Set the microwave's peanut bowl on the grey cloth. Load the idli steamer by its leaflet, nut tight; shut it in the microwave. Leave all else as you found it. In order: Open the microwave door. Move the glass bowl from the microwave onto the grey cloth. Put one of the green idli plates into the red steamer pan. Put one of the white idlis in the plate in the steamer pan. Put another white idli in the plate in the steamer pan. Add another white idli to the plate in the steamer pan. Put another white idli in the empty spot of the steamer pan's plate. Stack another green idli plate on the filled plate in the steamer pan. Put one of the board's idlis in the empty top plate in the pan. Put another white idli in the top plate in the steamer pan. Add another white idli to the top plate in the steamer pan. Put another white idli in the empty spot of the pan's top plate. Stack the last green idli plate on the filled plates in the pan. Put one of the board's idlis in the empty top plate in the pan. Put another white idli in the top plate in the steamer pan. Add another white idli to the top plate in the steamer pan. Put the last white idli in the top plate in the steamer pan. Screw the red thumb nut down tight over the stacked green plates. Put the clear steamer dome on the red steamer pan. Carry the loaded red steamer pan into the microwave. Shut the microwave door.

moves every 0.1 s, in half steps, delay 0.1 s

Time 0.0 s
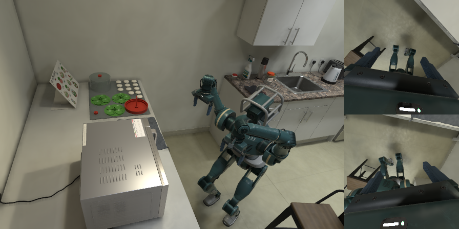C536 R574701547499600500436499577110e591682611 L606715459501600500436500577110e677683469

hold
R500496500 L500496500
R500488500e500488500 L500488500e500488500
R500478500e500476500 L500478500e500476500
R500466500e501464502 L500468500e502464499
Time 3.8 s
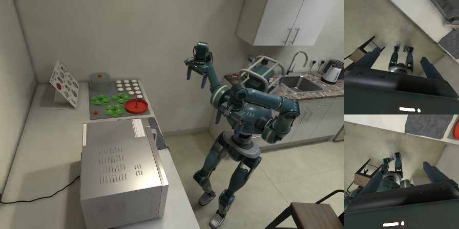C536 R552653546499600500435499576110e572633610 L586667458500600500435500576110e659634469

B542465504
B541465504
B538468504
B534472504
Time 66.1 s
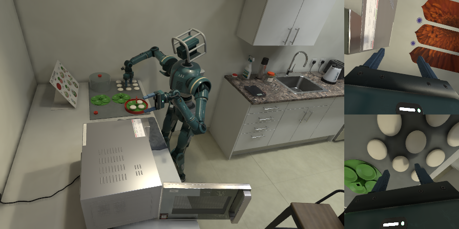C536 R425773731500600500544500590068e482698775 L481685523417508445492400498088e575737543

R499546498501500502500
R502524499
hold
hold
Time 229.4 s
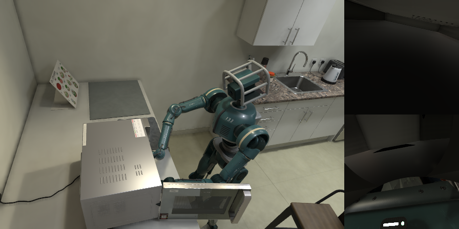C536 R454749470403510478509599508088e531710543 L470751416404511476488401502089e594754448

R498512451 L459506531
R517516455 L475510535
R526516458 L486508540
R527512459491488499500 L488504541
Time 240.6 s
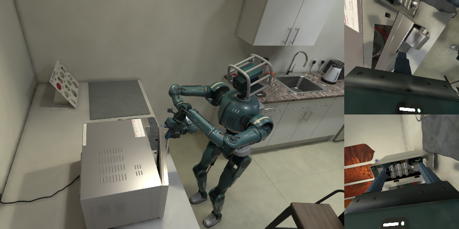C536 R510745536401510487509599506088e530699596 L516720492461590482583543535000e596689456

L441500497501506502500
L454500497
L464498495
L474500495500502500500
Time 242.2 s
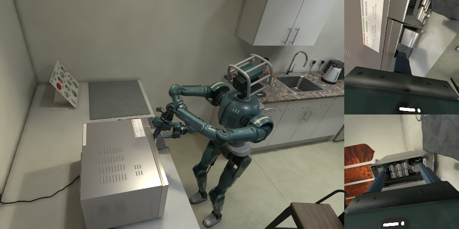C536 R510745536401510487509599506088e530699596 L500720492459590484584544531000e588689470

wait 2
L517500504500500500500
L536496510500500500540
L553488514
L558476516
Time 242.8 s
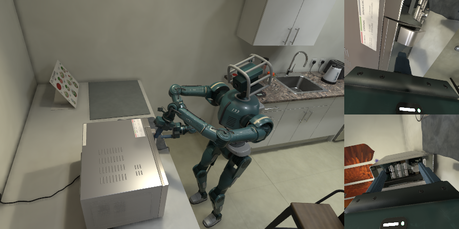C536 R510745536401510487509599506088e530699596 L503720493459590484585544531000e590689467

L559468518
L559464520
L561462519
L558464516
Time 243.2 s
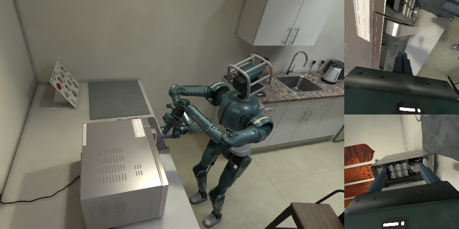C536 R510745536401510487509599506088e530699596 L515714496459590485584544531006e594687460

L536478510
hold
hold
hold
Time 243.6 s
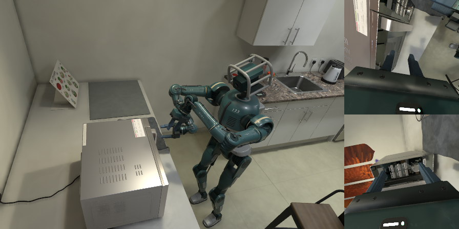C536 R510745536401510487509599506088e530699596 L523709498459590485584544531040e596685458

hold
hold
hold
hold
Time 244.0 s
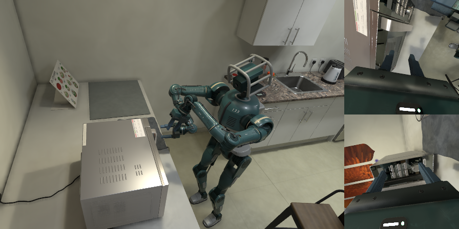C536 R510745536401510487509599506088e530699596 L523709498459590485584544531040e596685458

hold
hold
hold
hold
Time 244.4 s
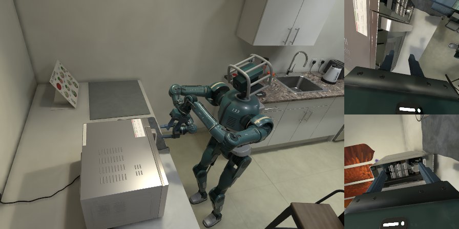C536 R510745536401510487509599506088e530699596 L523709498459590485584544531040e596685458

done
